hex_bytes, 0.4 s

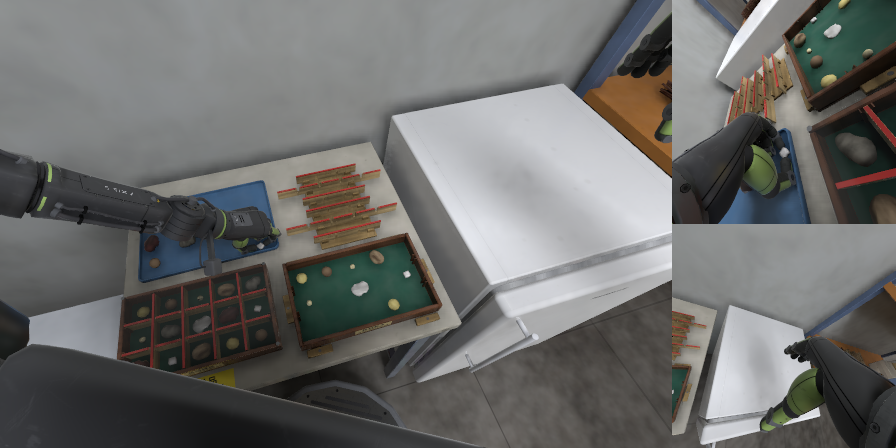R 344 218 316, 0 100 0, 20 0 98, 96, tips 15 -12 123, 21 106 124, 4 106 125, -13 107 122, -28 104 102. L -176 660 379, -2 99 10, -89 3 -45, 5, tips 18 -32 107, 18 -60 108, 6 -43 74, -10 -41 66, -21 -39 59. Base. Head 12 56. Camera 660, 0 83 56, 100 0 0

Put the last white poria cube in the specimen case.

800800800800800800000800800800800800800800800800800800800800800800800800800800800800FF27FA7DB7E68048207E67FF8027E78018007E87FC7FA7E6800800800800800
